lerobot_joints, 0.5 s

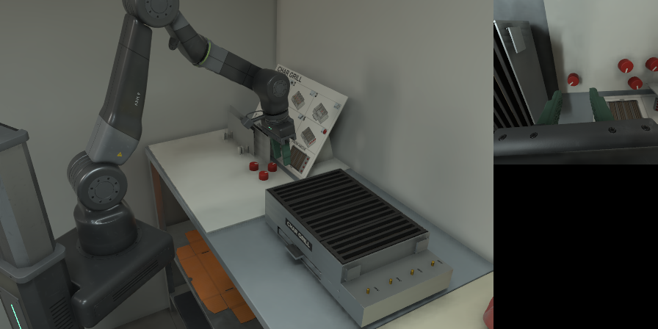R joints 24 32 89 -2 50 6, 491 -270 1005, 12 -9 -99, 48 88 -2, 42. Torso joints 485. Base. Camera -492 -814 1603, 72 49 -48, 55 -83 -2
{"j1.pos": 23.9, "j2.pos": 32.4, "j3.pos": 89.3, "j4.pos": -2.5, "j5.pos": 49.8, "j6.pos": 6.2, "grip.pos": 38, "t1.pos": 485.1, "forward.pos": 0.0, "left.pos": 0.0, "turn_left.pos": 0.0}

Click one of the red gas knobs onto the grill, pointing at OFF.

{"j1.pos": 9.2, "j2.pos": 33.0, "j3.pos": 100.2, "j4.pos": -10.6, "j5.pos": 30.3, "j6.pos": 26.2, "grip.pos": 38, "t1.pos": 485.1, "forward.pos": 0.0, "left.pos": -0.1, "turn_left.pos": 0.0}
